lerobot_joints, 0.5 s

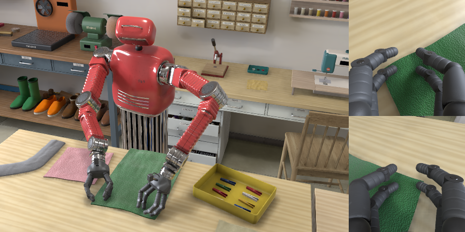R joints 72 -18 -74 36 32 -28 121, 727 263 30, 69 54 -48, 62 -78 0, 30, tips 18 -23 146, 18 23 146, -18 24 146, -18 -24 146. L joints -66 123 39 75 135 -21 59, 687 463 29, 63 -23 -74, -34 -94 0, 28, tips 18 22 147, 18 -23 147, -18 -25 147, -18 24 147. Torso joints 397. Camera 1613 1100 1074, -76 -43 -49, -50 87 2
{"right_j1.pos": 71.8, "right_j2.pos": -18.1, "right_j3.pos": -73.6, "right_j4.pos": 36.1, "right_j5.pos": 31.6, "right_j6.pos": -27.7, "right_j7.pos": 121.1, "right_grip.pos": 24, "right_thumb_x.pos": 18.4, "right_thumb_y.pos": -23.2, "right_thumb_z.pos": 146.1, "right_index_x.pos": 18.4, "right_index_y.pos": 23.1, "right_index_z.pos": 146.3, "right_middle_x.pos": -18.4, "right_middle_y.pos": 24.4, "right_middle_z.pos": 146.5, "right_ring_x.pos": -18.4, "right_ring_y.pos": -23.7, "right_ring_z.pos": 146.3, "left_j1.pos": -65.5, "left_j2.pos": 123.3, "left_j3.pos": 38.9, "left_j4.pos": 74.9, "left_j5.pos": 135.0, "left_j6.pos": -21.2, "left_j7.pos": 58.9, "left_grip.pos": 23, "left_thumb_x.pos": 18.5, "left_thumb_y.pos": 21.8, "left_thumb_z.pos": 146.8, "left_index_x.pos": 18.4, "left_index_y.pos": -22.6, "left_index_z.pos": 146.6, "left_middle_x.pos": -18.4, "left_middle_y.pos": -25.3, "left_middle_z.pos": 147.0, "left_ring_x.pos": -18.4, "left_ring_y.pos": 24.3, "left_ring_z.pos": 147.0, "t1.pos": 396.9}

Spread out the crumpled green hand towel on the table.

{"right_j1.pos": 71.6, "right_j2.pos": -19.2, "right_j3.pos": -73.6, "right_j4.pos": 34.8, "right_j5.pos": 30.6, "right_j6.pos": -27.6, "right_j7.pos": 121.5, "right_grip.pos": 13, "right_thumb_x.pos": 18.4, "right_thumb_y.pos": -15.5, "right_thumb_z.pos": 146.1, "right_index_x.pos": 18.4, "right_index_y.pos": 15.6, "right_index_z.pos": 146.2, "right_middle_x.pos": -18.4, "right_middle_y.pos": 15.9, "right_middle_z.pos": 146.6, "right_ring_x.pos": -18.4, "right_ring_y.pos": -16.1, "right_ring_z.pos": 146.1, "left_j1.pos": -64.9, "left_j2.pos": 123.6, "left_j3.pos": 37.7, "left_j4.pos": 76.2, "left_j5.pos": 134.4, "left_j6.pos": -20.1, "left_j7.pos": 60.2, "left_grip.pos": 7, "left_thumb_x.pos": 18.5, "left_thumb_y.pos": 10.5, "left_thumb_z.pos": 146.8, "left_index_x.pos": 18.4, "left_index_y.pos": -13.3, "left_index_z.pos": 146.6, "left_middle_x.pos": -18.4, "left_middle_y.pos": -15.0, "left_middle_z.pos": 147.1, "left_ring_x.pos": -18.4, "left_ring_y.pos": 14.3, "left_ring_z.pos": 147.1, "t1.pos": 396.5}
